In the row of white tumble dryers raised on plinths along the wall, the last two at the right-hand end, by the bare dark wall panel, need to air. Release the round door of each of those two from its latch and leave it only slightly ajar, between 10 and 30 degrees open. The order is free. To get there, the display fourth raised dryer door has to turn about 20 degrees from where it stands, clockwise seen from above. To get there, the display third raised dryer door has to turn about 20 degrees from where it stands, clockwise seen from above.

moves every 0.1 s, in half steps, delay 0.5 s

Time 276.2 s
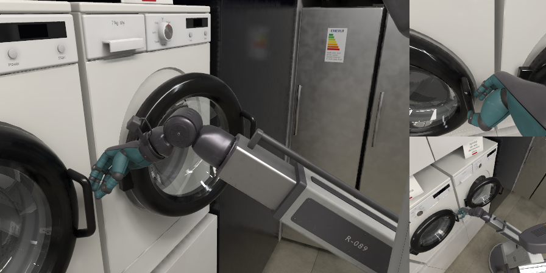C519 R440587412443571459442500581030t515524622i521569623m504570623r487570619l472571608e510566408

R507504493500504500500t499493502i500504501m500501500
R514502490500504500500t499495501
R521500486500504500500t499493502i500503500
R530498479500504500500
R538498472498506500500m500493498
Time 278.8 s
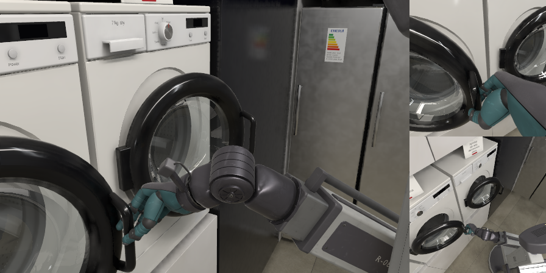C519 R464591381435571474462500593024t515528622i521567623m504567623r487568619l472569608e530572373

R534450525
R531448528
R527450529
R524456527
R518464522
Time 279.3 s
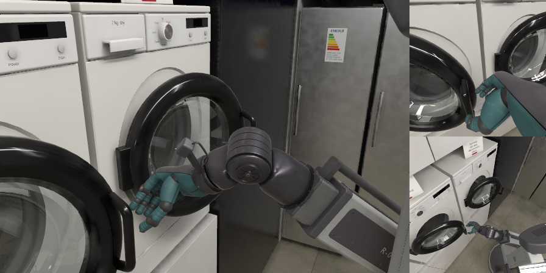C519 R471584384435571474462500593053t515514622i521582623m504581623r487582619l473583606e536566376

R512480512
R505494507
R501498504
hold
hold
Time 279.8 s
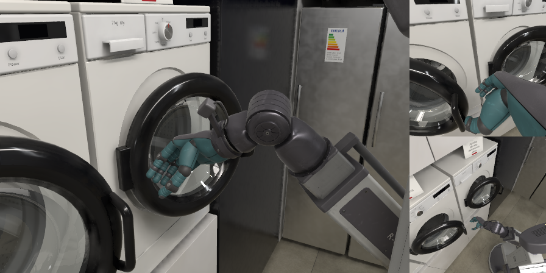C519 R478572389435571474462500593055t515512622i521583623m504582623r487583619l473584606e542555381

hold
hold
hold
hold
hold
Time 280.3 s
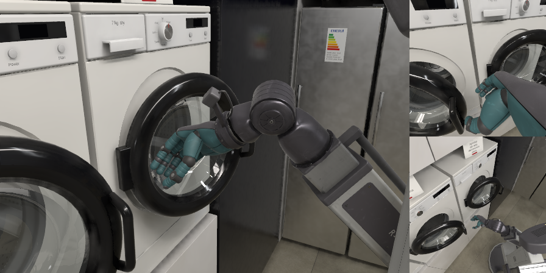C519 R480568391435571474462500593055t515512622i521583623m504582623r487583619l473584606e543553382

hold
hold
hold
hold
hold
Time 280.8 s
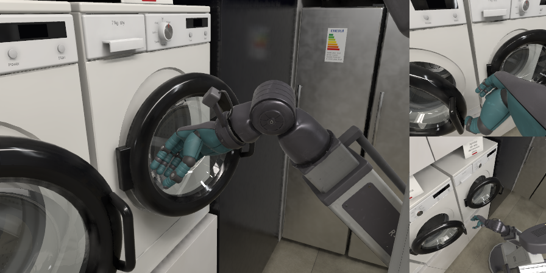C519 R480568391435571474462500593055t515512622i521583623m504582623r487583619l473584606e543553382

done
